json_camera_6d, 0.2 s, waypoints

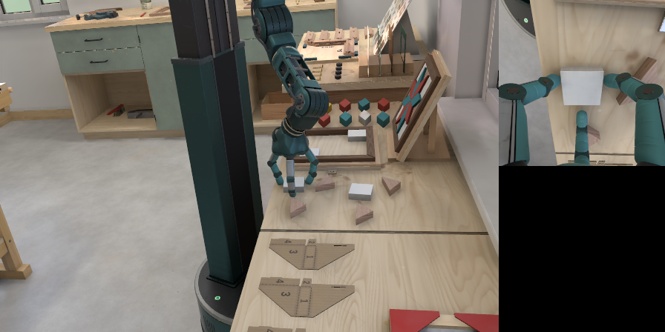R 116 46 1301, 11 90 43, 78 19 -60, 69, tips 0 -42 153, 37 21 153, -37 22 152. Base. Camera 635, -11 -90 -43
{"arm": {"position": [0.116, 0.046, 1.301], "rotation": [0.615, -0.402, 0.679, 0.781, 0.190, -0.595], "gripper": 0.069, "thumb": [0.000, -0.042, 0.153], "index": [0.037, 0.021, 0.153], "middle": [-0.037, 0.022, 0.152]}, "base": [0.000, 0.000, 0.000]}

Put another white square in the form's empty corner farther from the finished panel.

{"arm": {"position": [0.116, 0.046, 1.301], "rotation": [0.615, -0.402, 0.679, 0.781, 0.190, -0.595], "gripper": 0.062, "thumb": [0.000, -0.039, 0.152], "index": [0.034, 0.019, 0.152], "middle": [-0.035, 0.020, 0.152]}, "base": [0.000, 0.000, 0.000]}
